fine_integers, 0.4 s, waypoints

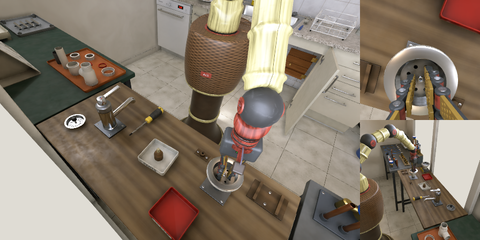R 724 235 110, 1 1 -100, 10 -99 0, 15. Base. Camera 1030 178 621, -64 -23 -73, -40 91 6
72375,23471,10961,-31325,-1633,-95,1537,0,0,0

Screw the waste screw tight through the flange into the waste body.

72457,23446,10871,-31335,-1633,-74,40,-6,-15,0
